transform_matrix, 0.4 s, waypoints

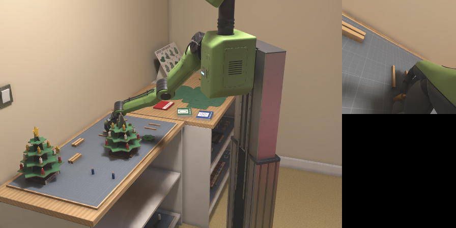R 449 -601 21, -9 -5 -99, 45 -89 0, 12, tips 18 28 106, 18 66 108, 6 44 74, -10 40 66. Base. Camera 661 1354 949, -25 -89 -38, -96 28 -1
matrix: 0.886 0.454 -0.095 0.449 0.452 -0.891 -0.047 -0.601 -0.106 -0.001 -0.994 0.021; gripper: 0.012; thumb: 0.018 0.028 0.106; index: 0.018 0.066 0.108; middle: 0.006 0.044 0.074; ring: -0.010 0.040 0.066
base: 0.000 0.000 0.000

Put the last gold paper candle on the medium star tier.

matrix: 0.886 0.454 -0.094 0.448 0.451 -0.891 -0.050 -0.601 -0.106 0.002 -0.994 0.020; gripper: 0.006; thumb: 0.018 0.032 0.106; index: 0.019 0.061 0.108
base: 0.000 0.000 0.001
